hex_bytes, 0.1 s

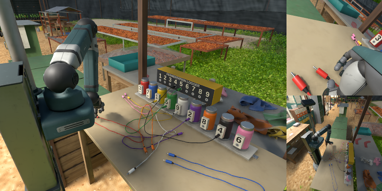R -297 650 976, -16 98 6, 30 -1 96, 15, tips 17 25 107, 17 68 108, 6 43 74. Base. Camera 1540, 0 46 89, 100 0 0

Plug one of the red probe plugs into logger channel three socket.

80880886A7FF8027EDE1A8008008008097E9800800800800800800800
